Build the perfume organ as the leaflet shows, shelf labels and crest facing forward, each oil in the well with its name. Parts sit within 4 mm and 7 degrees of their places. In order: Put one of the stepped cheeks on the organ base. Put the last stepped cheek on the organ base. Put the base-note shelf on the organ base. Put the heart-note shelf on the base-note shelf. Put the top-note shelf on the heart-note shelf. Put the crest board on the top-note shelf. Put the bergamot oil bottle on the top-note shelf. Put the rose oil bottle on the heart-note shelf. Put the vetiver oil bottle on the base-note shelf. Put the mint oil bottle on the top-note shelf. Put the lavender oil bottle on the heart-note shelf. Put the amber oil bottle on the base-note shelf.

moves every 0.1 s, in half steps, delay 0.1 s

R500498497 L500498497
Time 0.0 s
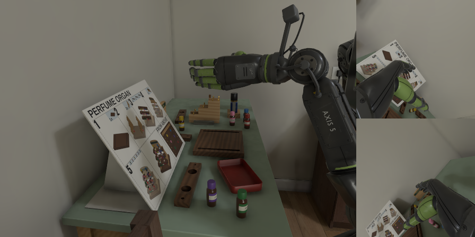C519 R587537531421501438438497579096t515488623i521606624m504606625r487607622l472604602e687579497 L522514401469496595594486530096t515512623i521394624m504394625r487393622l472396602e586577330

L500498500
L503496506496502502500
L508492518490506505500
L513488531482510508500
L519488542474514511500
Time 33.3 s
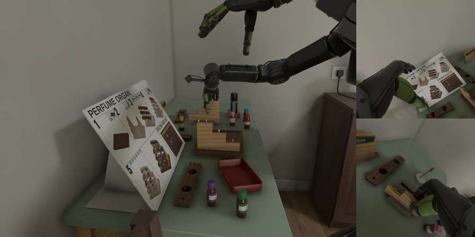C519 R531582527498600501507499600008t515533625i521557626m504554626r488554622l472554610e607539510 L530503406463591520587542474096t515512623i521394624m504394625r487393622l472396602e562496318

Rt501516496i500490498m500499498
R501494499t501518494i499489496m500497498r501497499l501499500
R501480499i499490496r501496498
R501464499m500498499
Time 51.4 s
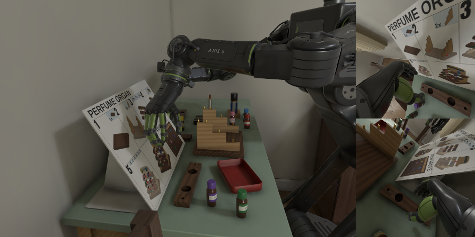C519 R484587484499600500476500403057t515511625i521582625m504582625r487583622l472584609e556537539 L490560392522598496581485557055t515488625i521418625m504417625r488417622l473419611e565513366

hold
R501508501500502500500t500503500i500499500r500498500l500498500
R499530504t501508499i500496500m500498500
R496544504499502499500t500503500i500499500m500499500
R499540501t500507499i500495500m500497500
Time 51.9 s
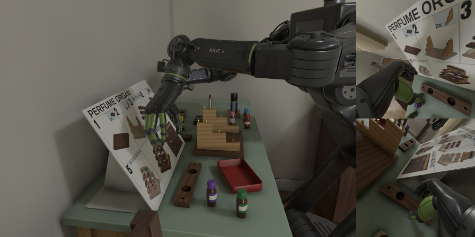C519 R484592485499600500475500403050t515515624i521580625m504582625r487581622l472583609e556538538 L490559392521598496581485557055t515488625i521418625m504417625r488417622l473419611e565513366

R501524501t500498500i501500500m500498500
R503508500501500501500i500501500m500499500
Ri500502500
R503498503t500498500
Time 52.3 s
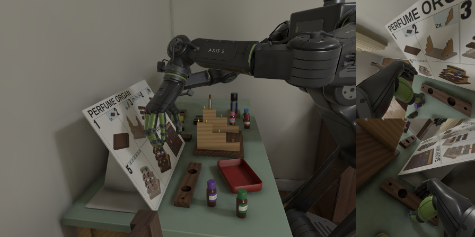C519 R483596484500600500475500403050t515515624i521579625m504580625r487581622l472582609e556539535 L490559392521598496581485557055t515488625i521418625m504417625r488417622l473419611e565513366

Rt500505500i500495500m500495500r500495500l500494500
Rt500505500i500495500
Ri500495500m500495500r500495500l500495500
Rt500504500i500495500m500495500r500495500l500494500
Ri500495500m500495500r500495500
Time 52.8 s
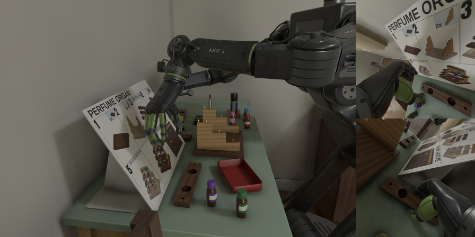C519 R483596485499600500475500403042t515518624i521576625m504575625r487576622l472577609e557539535 L490559392521598496581485557055t515488625i521418625m504417625r488417622l473419611e565513366

Rt500504500i500495500m500495500r500495500l500495500
Rt500499500i500498500m500501500r500495500l500495500
Rt500505499i500498499m500500499l500498500
Rt500511498i500496499m500498499r500499500
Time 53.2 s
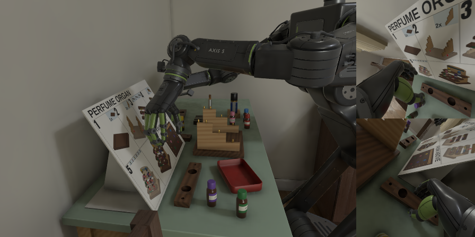C519 R483596485499600500475500403038t515519625i521572626m504572625r487570622l472570609e557539535 L490559392521598496581485557055t515488625i521418625m504417625r488417622l473419611e565513366

Rt501515497i500493498m500496499r500497499
R503490500i500493499
R503472500i500492499l500499500
R503454500t500514498
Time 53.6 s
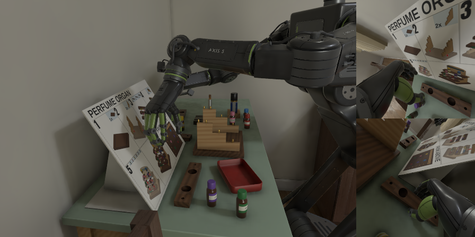C519 R483595485500600500475500403036t516521624i521572625m504571625r487570622l472570609e557539536 L490560392522598496581485557055t515488625i521418625m504417625r488417622l473419611e565513366

R503448500
R501458501m501496499
hold
R503494500
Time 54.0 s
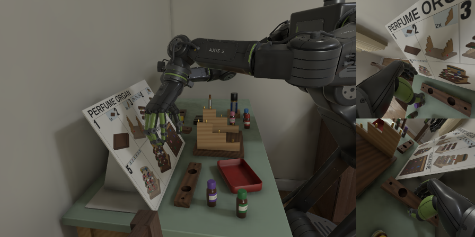C519 R483587485499600500475500403036t516521625i521572625m504571625r487570622l472569609e556537539 L490559392521598496581485557055t515488625i521418625m504417625r488417622l473419611e565513366

hold
hold
hold
R490478507496510502500
R478454518493522502500
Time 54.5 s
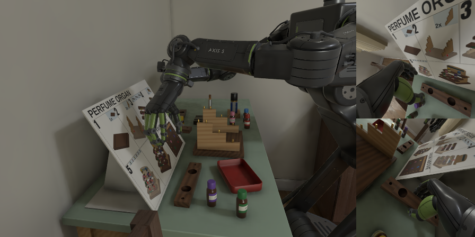C519 R483586485499600500474500403036t516521625i521572625m504571625r487570622l472569609e556537539 L490559392522598496581485557055t515488625i521418625m504417625r488417622l473419611e565513366

R473432532490526502500e498478531
R476418543489526503500t499514497r501497499e499472543
R491410554492518503500
R512414555496504502500
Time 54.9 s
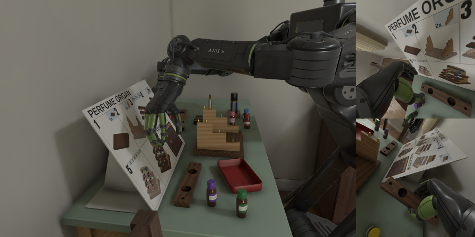C519 R478571492497600493456492410036t516521625i521572625m504571625r488569622l472569609e556533546 L490559392522598496581485557055t515488625i521418625m504417625r488417622l473419611e565513366

R546430542497486503500
R576450527499472501500
R588470513500466500500
R591480505500462500500
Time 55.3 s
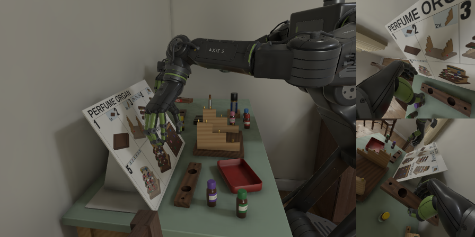C519 R489558500496600491468490406036t516521625i521572625m504571625r488570621l472569609e561530558 L490559392522598496581485557055t515488625i521418625m504417625r488417622l473419611e565513366

R591488499500460500500
R589492495500462500500
R589496492499462499500
R587498491499462499500e519504520
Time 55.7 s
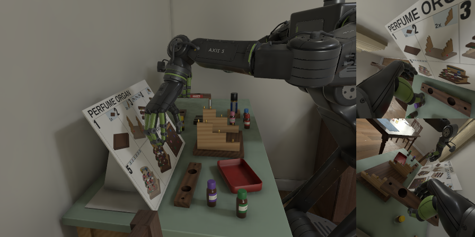C519 R508556500497600491496491401036t516521625i521572625m504571625r488570621l472569609e568532566 L490559392522598496581485557055t515488625i521418625m504417625r488417622l473419611e565513366

R584498488499460501500
R580498487500462503500
R576500483501462501500
R571500479500462500500
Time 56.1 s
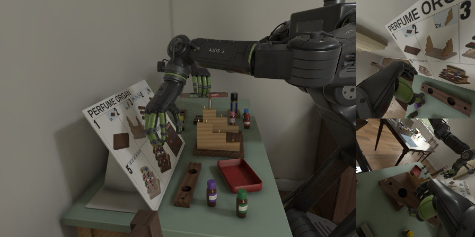C519 R526556497498600491524491403036t516521625i521572625m504571625r488570621l472569609e572533570 L490559392522598496581485557055t515488625i521418625m504417625r488417622l473419611e565513366

R564500475500462503500
R558500472500462503500
R553500470503462503500
R545500466504464504500
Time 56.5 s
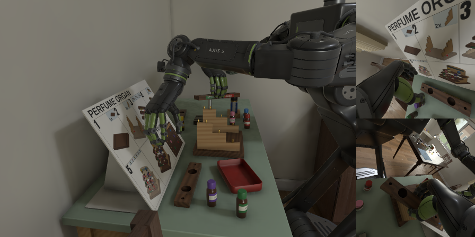C519 R540556492499600491551493414036t516521625i521572625m504571625r488570621l472569609e571535568 L490559392521598496581485557055t515488625i521418625m504417625r488417622l473419611e565513366

R539502460503464506500r500498500
R532502456503464506500
R525502449503464506500
R518502446505464507500
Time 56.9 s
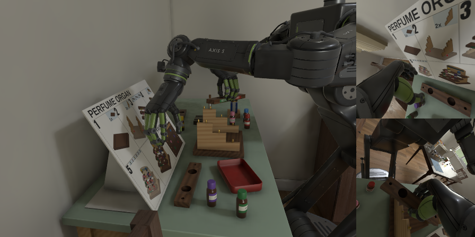C519 R547557483496600494573498432036t516521625i521572625m504571625r488570622l472569609e566536560 L490559392521598496581485557055t515488625i521418625m504417625r488417622l473419611e565513366

R512506443506464505500
R508508442506464505500e459478432
R506510443506464505500e461468434
R506516446506464505500e465468435
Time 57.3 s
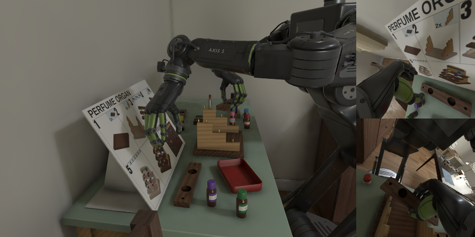C519 R548559470493600497589505455036t516521625i521572625m504571625r488570622l472569609e557535545 L490559392521598496581485557055t515488625i521418625m504417625r488417622l473419611e565513366

R507530452507464501500e472476433
R504542460506466497500e485492437
R502554477504474493500e495506455
R501560496502484491500e498504476
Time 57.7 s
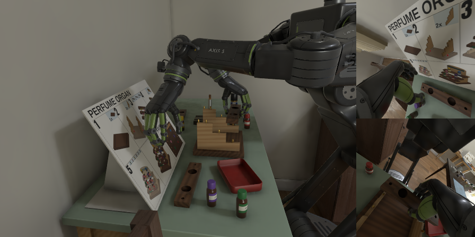C519 R549567460495600501598505480036t516521625i521572625m504571625r488570622l472569609e551530531 L490559391521598496581485557055t515488625i521418625m504417625r488417622l473419611e565513366

R502550504501490493500e500502489
R500532503
R501516501499498499500
hold
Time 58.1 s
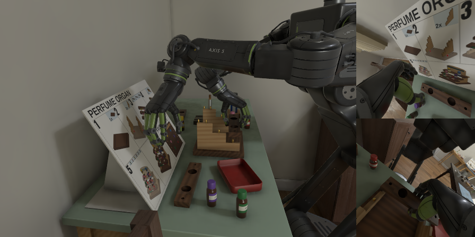C519 R549577460499600502599501486036t516521625i521572625m504571625r488570622l472569609e551531527 L490559392521598496581485557055t515488625i521418625m504417625r488417622l473419611e565513366

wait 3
R503498503
hold
R500506506500504500500
R498514509500506503500
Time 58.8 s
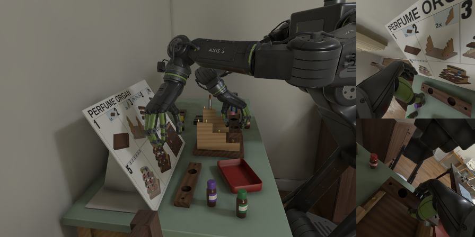C519 R549578460499600501599501486036t516521625i521572625m504571625r488570622l472569609e551532527 L490560391521598496581485557055t515488625i521418625m504417625r488417622l473419611e565513366

R497510506
R500502503
hold
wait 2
R501502501499500499500
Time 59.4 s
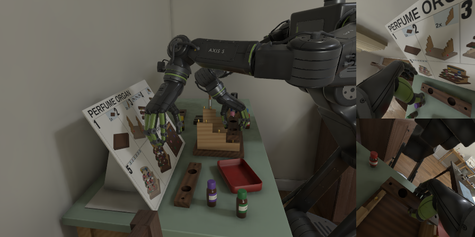C519 R548580460498600502599502484036t516521625i521572625m504571625r488570622l472569609e552533528 L490560391521598496581485557055t515488625i521418625m504417625r488417622l473419611e565513366

R500506503
R500508503
R503508503
R504510501
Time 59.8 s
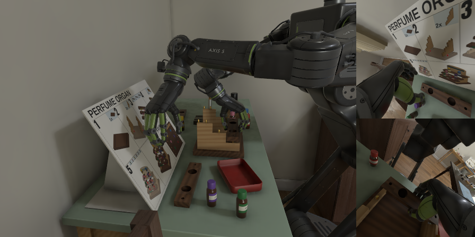C519 R548582461499600501599501484036t516521625i521572625m504571625r488570622l472569609e552533528 L490560392521598496581485557055t515488625i521418625m504417625r488417622l473419611e565513366

R501510501
R501508501
R501506501
hold
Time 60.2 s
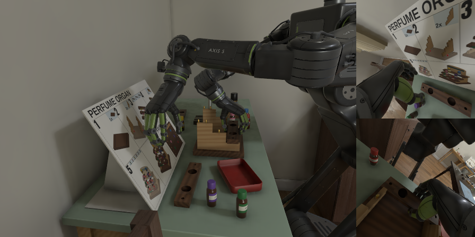C519 R548584460499600501599501484036t516521625i521572625m504571625r488570622l472569609e552534528 L490560392521598496581485557055t515488625i521418625m504417625r488417622l473419611e565513366

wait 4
Rt500507499i500496500m500498500r500498500
Rt500499500i500499500m500499500r500499500
Rt500498500i500502500m500502500r500502500l500502500
Rt500496500i500504500m500504500r500505500l500505500
Rt500493500i500509500m500509500r500507500l501511500
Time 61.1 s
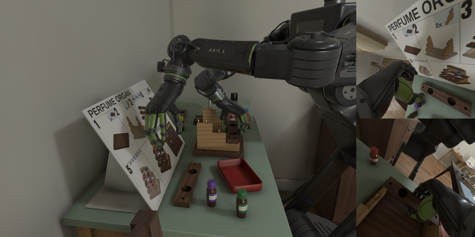C519 R548584460499600501599501484039t516519625i521573626m504572625r488571622l472570609e553535528 L490560392521598496581485557055t515488625i521418625m504417625r488417622l473419611e565513366

Ri500507500m500507500r500509500l501510500
R503498503t499497500l500508500
Ri500501500l500504500
R501492501
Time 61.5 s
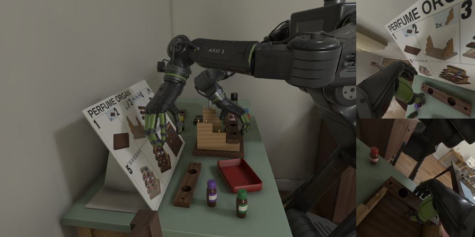C519 R548585461499600501599501484053t515513625i522581626m504580625r488580622l472581609e553535528 L490560392521598496581485557055t515488625i521418625m504417625r488417622l473419611e565513366

R501482501l500501500
R501474501
R503472503
R503452503
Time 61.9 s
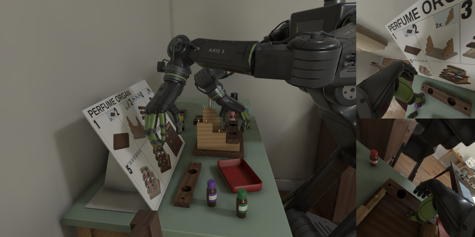C519 R548581460499600501599501484052t515513625i522581626m504580625r488581622l472583609e552534528 L490560391521598496581485557055t515488625i521418625m504417625r488417622l473419611e565513366

R500420503
R499392504500502500500t500498500i499501500m500502500r500502500l500502500e478442504
R499374507500504500500e474416511
R492388517499516501500e483426528
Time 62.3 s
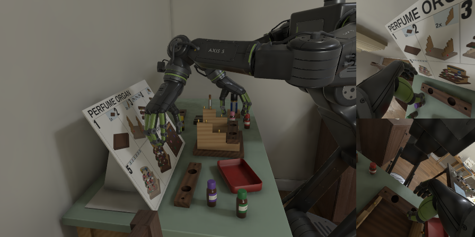C519 R548562461499600501599501483054t515512625i521581626m504581625r488582622l472584609e549526529 L490560391522598496581485557055t515488625i521418625m504417625r488417622l473419611e565513366

R484422535497532506500i500501500
R479456546496542510500
R478480550496544510500
R478498550496544510500
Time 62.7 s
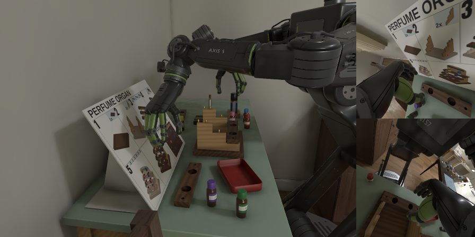C519 R544547468493600500591506460056t515511625i521582626m504582625r488583622l472585609e548515540 L490560392522598496581485557055t515488625i521418625m504417625r488417622l473419611e565513366

R477506549495544512500
R477510549493544510500
R479516549493544510500
R479518549491544510500
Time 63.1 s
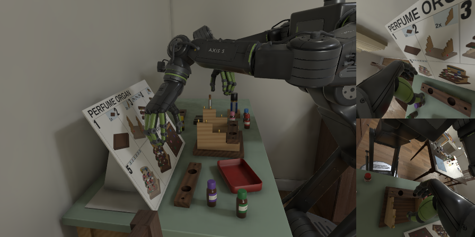C519 R538549479485599499572510431056t515511625i521582626m504582625r488583622l472585609e555516557 L490559392522598496581485557055t515488625i521418625m504417625r488417622l473419611e565513366

R477520549491544510500
R477522549491544510500
R478522548489542509500
R478520548488542508500
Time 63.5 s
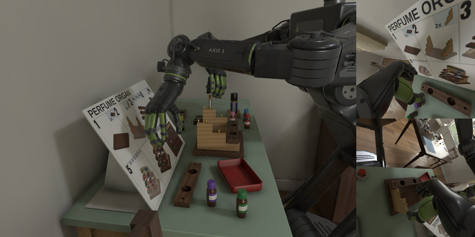C519 R533554490477597498544508411056t515511625i521582626m504582625r488583622l472585609e567518572 L490559392521598496581485557055t515488625i521418625m504417625r488417622l473419611e565513366

R477522549487544505500
R477522549487544505500
R475522548489544503500
R477522549487544502500
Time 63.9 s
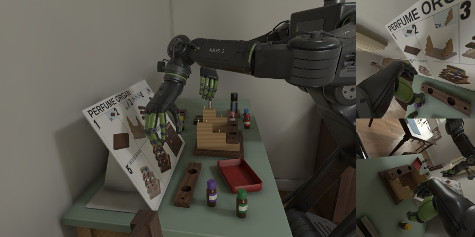C519 R527559500472596497512500401056t515511625i521582626m504582625r488583622l472585609e580519583 L490559392521598496581485557055t515488625i521418625m504417625r488417622l473419611e565513366

R475522548486544501500
R475522548487544499500
R475522548489544498500
R477522549490544496500
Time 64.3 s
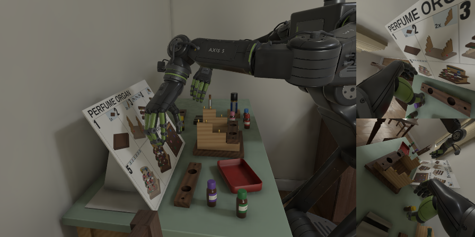C519 R521564511472596496478490403056t515511625i521582626m504582625r488583622l472585609e590518589 L490559392521598496581485557055t515488625i521418625m504417625r488417622l473419611e565513366

R476520546488544495500
R475522548490544493500
R475522548490544493500
R475520545491544492500
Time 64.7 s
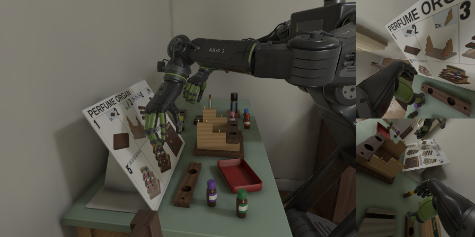C519 R516569522475597497447484417056t515511625i521582626m504582625r488583622l472585609e596517592 L490559392521598496581485557055t515488625i521418625m504417625r488417622l473419611e565513366

R475520545493544490500
R475520545494544489500
R474520546494544489500
R475520545494544489500
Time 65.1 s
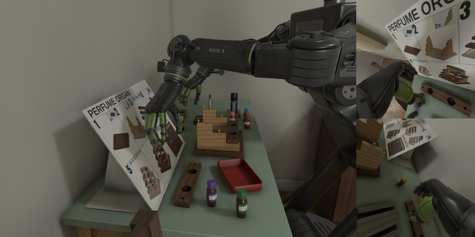C519 R510574532482598497421484440056t515511625i521582626m504582625r488583622l472585609e598517592 L490559392521598496581485557055t515488625i521418625m504417625r488417622l473419611e565513366

R476520546497544489500
R475520545498544487500
R475520545500546489500
R475520545500546489500
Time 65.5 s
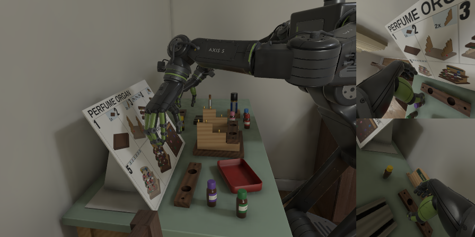C519 R504579543491600498405491470056t515511625i521582626m504582625r488583622l472585609e596520591 L490559392521598496581485557055t515488625i521418625m504417625r488417622l473419611e565513366

R475520545500544489500
R478522539500540492500
R483526530503532494500
R491522519503520494500
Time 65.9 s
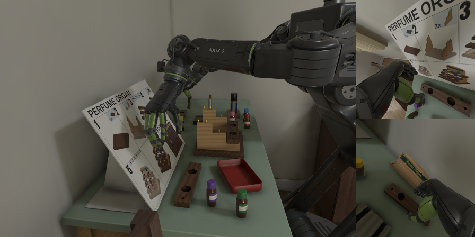C519 R499585553498600499400498502056t515511625i521582626m504582625r488583622l472585609e593524588 L490559392521598496581485557055t515488625i521418625m504417625r488417622l473419611e565513366

R497508506
R501500501
hold
hold
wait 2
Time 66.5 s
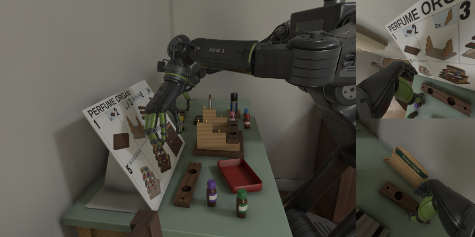C519 R498587555500600500400500508056t515511625i521582626m504582625r488583622l472585609e591526587 L490559392521598496581485557055t515488625i521418625m504417625r488417622l473419611e565513366

R503496497
R501496496
hold
R501496499
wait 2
R500520500500500503500t500503500i500499500r500498500l500498500
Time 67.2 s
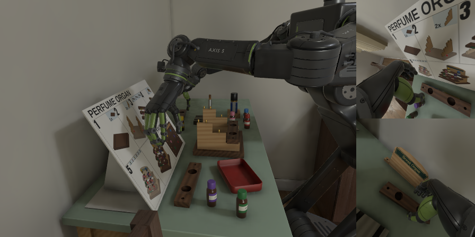C519 R498587554500600500400500508056t515511625i521582626m504582625r488583622l472585609e591526586 L490559392522598496581485557055t515488625i521418625m504417625r488417622l473419611e565513366

R497540500500500506500t501508499i500497499m500498500e495514493
R499544499t500503500i500499500m500499500l500498500
R500532500t500507499i500496500m500497500
R503518500t500497500i501500500m500499500
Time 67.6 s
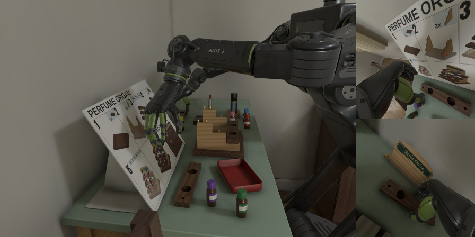C519 R497594555498600500400498508049t515517624i521580625m504581625r488581622l472583609e590529585 L490560392522598496581485557055t515488625i521418625m504417625r488417622l473419611e565513366

Rt500497500
Rt500496500i500501500
Rt500504500i500495500m500495500r500495500l500495500
Rt500504500
